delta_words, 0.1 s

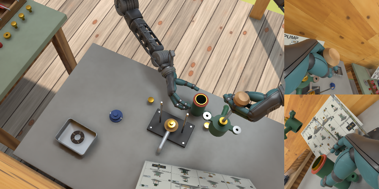R 179 1077 514, 87 15 -48, -48 0 -88, 75, tips 15 2 125, 21 91 126, 4 93 125, -13 93 122. L 226 740 349, -81 32 49, 45 -19 87, 0, tips 15 -55 118, 23 -47 123, 5 -35 117, -10 -44 56. Base. Camera 1174, -2 90 44, 100 3 0

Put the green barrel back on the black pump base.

R right 18 down 2 near 11 tipaway 0 open 1t500500499i500500500m500499500r500499500 L up 2 near 1 tipaway 0t515471478i494523485m500506496r500500500 B500500500
